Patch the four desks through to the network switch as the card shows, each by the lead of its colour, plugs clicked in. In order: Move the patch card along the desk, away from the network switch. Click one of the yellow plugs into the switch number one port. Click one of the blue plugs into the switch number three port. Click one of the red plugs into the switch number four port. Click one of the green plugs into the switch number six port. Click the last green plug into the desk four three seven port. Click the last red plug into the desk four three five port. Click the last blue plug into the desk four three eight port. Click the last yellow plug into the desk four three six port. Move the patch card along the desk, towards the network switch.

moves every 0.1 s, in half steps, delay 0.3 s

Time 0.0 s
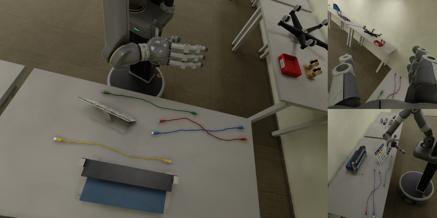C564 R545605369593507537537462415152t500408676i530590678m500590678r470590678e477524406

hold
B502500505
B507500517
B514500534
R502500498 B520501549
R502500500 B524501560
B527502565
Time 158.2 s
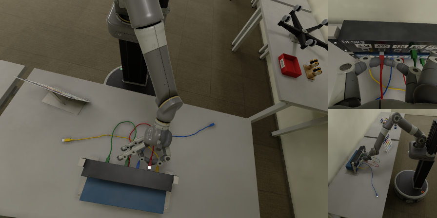C564 R517667262484568428402499521006t500483659i530624657m500512661r470626655e490544363

R497500490
R497500490
R497500490
hold
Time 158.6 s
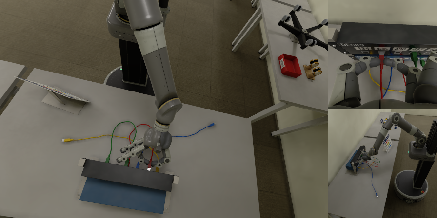C564 R517667260484568428402498521006t500483659i530624657m500512661r470626655e490545362

R500500494
hold
hold
R500500498t500511494i500502498m500483490
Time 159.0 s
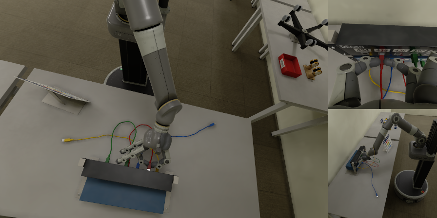C564 R516667259484568428402499521006t500483658i530624657m500513661r470626655e490546362

R500500502t500502499i500501500m500496499
Rt500499500m500501500
R502500504t500497500m500503500
R503500512t500496500i500501499m500504500
R503502520t500496500m500504500
R503504520t500498500
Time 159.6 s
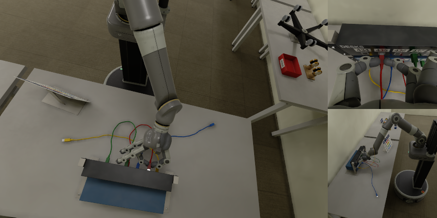C564 R516666259484568428402499521007t500483659i530623658m500513661r470626655e490545362

R505508518t500500499m500502499r500499501
R503510514
R502510508r500499501
R500506504t500501500i500503497r500499501
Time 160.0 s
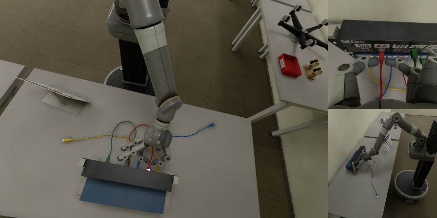C564 R517667263484568428402499521015t500479659i530622659m500517661r470626655e490544363

hold
hold
Rt500504500i500502498m500496500
Rt500505500m500495500
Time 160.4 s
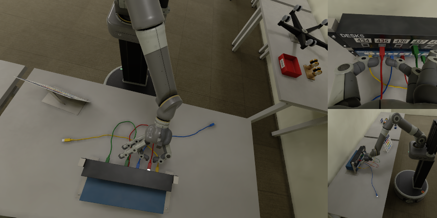C564 R518669265484568428402499521015t500479658i530622659m500518660r470625656e490545362

Rm500495500
Rt500504500i500503497m500495500
Rt500504500m500495500
Rt500504500m500495500
Rt500504500m500499500
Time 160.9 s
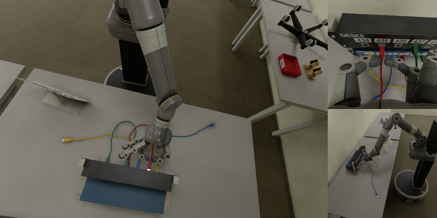C564 R517669265484568428402499521007t500484658i530621660m500514660r470625657e490545362

Rt500505499m500500499
R500502500t500505499m500500499
Rt500505499
Rt500503498m500494497r500499501
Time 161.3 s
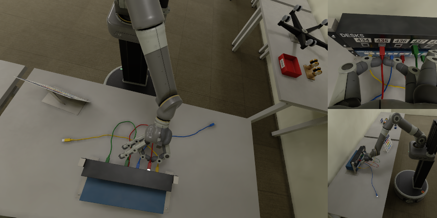C564 R517669265484568428402499521001t500486659i530621661m500511661r470625657e490545362

Ri500502498m500493496r500497503
Ri500501499
R498500496i500501499r500497503
R497500490i500501499m500493497
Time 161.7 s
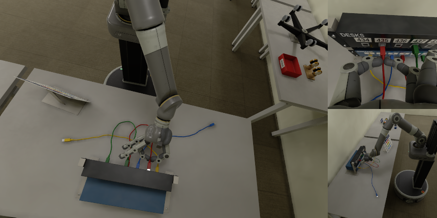C564 R518669265484568428402499521001t500489659i530621661m500513661r470625657e490545362

R497498488t500503498r500498501
R495498484t500504497i500501499m500492496r500498501
R495498482t500505497m500491496r500497502
R495500480i500501499r500495504
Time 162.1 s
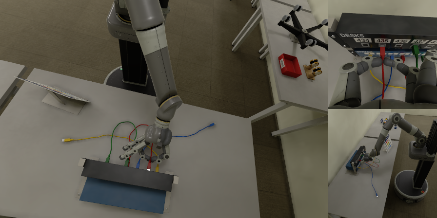C564 R518669264484568428402498521001t500488658i530618663m500512660r470621660e490545362

R493500480t500506497m500490495r500494504
R493500476
R490500473t500507497i500502498m500488495r500496503
R488500471
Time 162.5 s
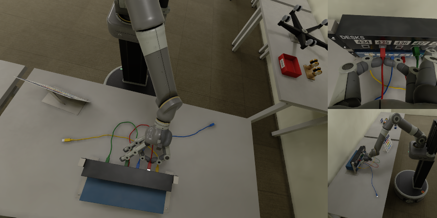C564 R518669263484568428402499521002t500488658i530616665m500513660r470617663e490546362

Rt500507497i500502498m500486494r500497502
R488500473
Rt500508497i500504497m500484493r500496502
hold
